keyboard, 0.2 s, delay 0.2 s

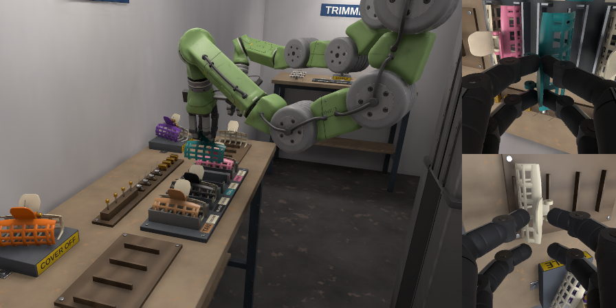R 32 352 1404, -8 94 -34, -24 -35 -91, 14, tips 18 -15 147, 18 15 147, -18 15 147, -18 -15 146. L -56 314 983, 9 94 32, -24 33 -91, 0, tips 19 7 146, 18 -6 146, -18 -6 146, -18 7 146. Base. Camera 1333, 2 35 94, 100 -4 0

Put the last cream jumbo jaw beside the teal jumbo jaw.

L> f10
